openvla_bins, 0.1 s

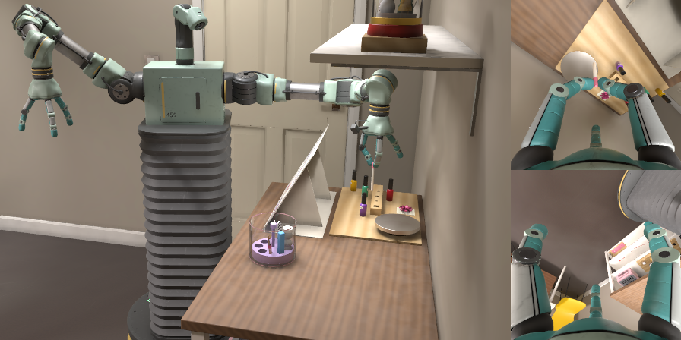R -632 -132 1671, -1 95 31, 100 0 1, 142, tips 0 -82 147, 71 41 147, -71 41 147. L 369 -25 1685, -1 95 31, -86 -17 48, 68, tips 0 12 147, 10 -6 146, -89 -51 135. Base. Camera 730, 1 -95 -31

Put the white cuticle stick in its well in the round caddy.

128 128 128 128 128 128 255 128 128 128 128 128 128 128 128 128 117 132 114 128 134 130 94 128 128 128 128 128 128 128 128 128 128 128 128
